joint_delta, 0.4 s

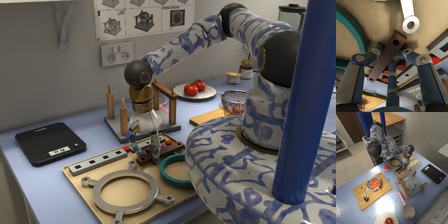R joints 39 83 69 124 -96 76 87, 399 79 31, -2 -12 -99, 100 -5 -2, 23, tips 0 -28 153, 14 8 146, -13 8 147. Torso joints 573. Base. Camera -231 557 526, 69 -60 -42, -65 -76 1

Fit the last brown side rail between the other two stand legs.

R520457565525550530434485t500510499i499500500m499499500 B500500500
